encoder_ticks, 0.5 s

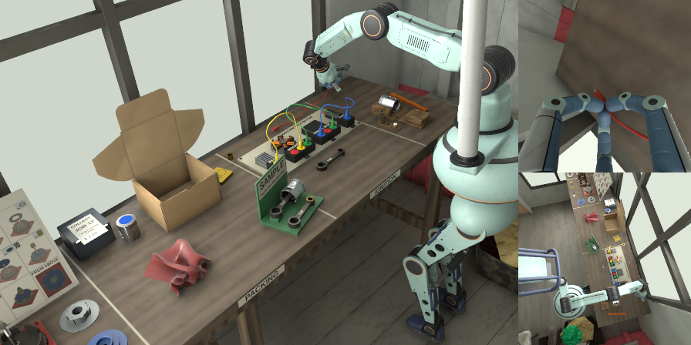R joints 2 65 55 138 -61 114, 651 -164 36, 0 -58 -81, 4 81 -58, 5, tips 0 -10 131, 10 5 132, -9 4 132. Torso joints 300. Base. Camera -496 1326 947, 62 -53 -58, -70 -70 -11
2066,2788,2672,3624,1358,3343,5,0,-10,131,10,5,132,-9,4,132,300,0,0,2048

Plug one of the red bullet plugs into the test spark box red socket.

2066,2773,2678,3628,1350,3335,0,0,-8,129,4,3,129,-3,2,128,300,0,0,2048
